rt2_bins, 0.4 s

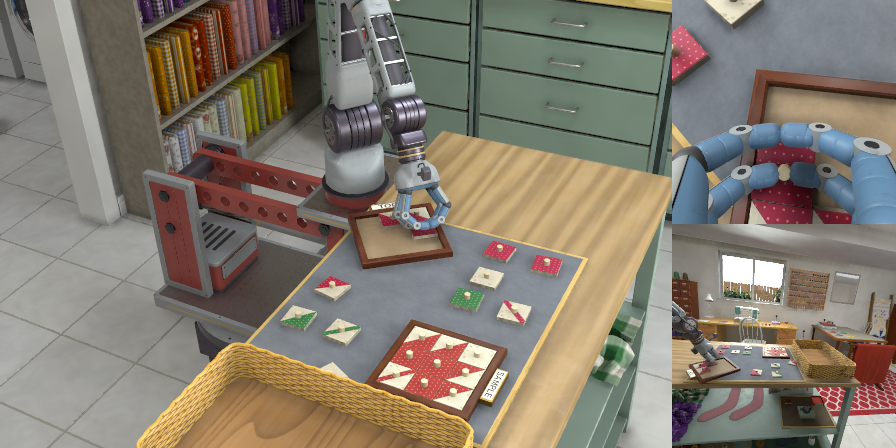R 655 -282 33, 37 -34 -87, -68 -73 0, 0, tips 18 -8 130, 18 5 130, -18 12 130, -18 -12 130. Base. Camera 1345 -1745 1154, -44 70 -56, 87 50 -6

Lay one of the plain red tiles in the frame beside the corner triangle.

0 128 128 129 128 128 128 232 128 119 129 128 139 129 128 134 129 128 121 129 128 128 128
